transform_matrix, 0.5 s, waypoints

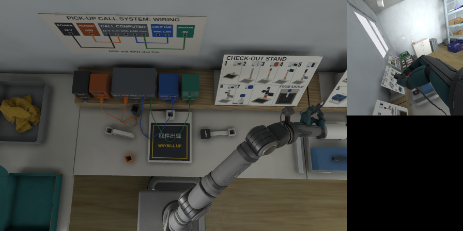R 447 -392 619, 79 -50 -36, -53 -85 0, 2, tips 14 28 104, 13 48 106, 5 38 54. Base. Camera 272 22 1314, 22 0 -98, 1 -100 0
matrix: 0.307 -0.532 0.789 0.447 -0.193 -0.846 -0.496 -0.392 0.932 0.000 -0.362 0.619; gripper: 0.002; thumb: 0.014 0.028 0.104; index: 0.013 0.048 0.106; middle: 0.005 0.038 0.054
base: 0.000 0.000 0.000

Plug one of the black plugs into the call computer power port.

gripper: 0.000; thumb: 0.015 0.035 0.102; index: 0.014 0.041 0.103
